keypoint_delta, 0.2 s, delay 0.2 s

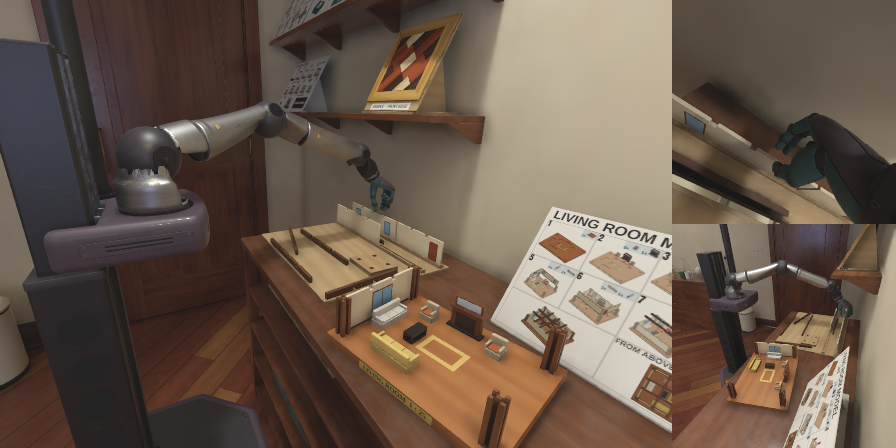R 176 341 1216, 0 100 0, 88 0 48, 17, tips 15 31 124, 24 62 125, 7 63 126, -10 40 66, -21 39 59. Base. Camera 460, 1 32 95, 100 -2 0

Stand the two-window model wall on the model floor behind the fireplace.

R500530499509500507491500497t500505500i500495500m500494500r500500499l500500500 B500500500
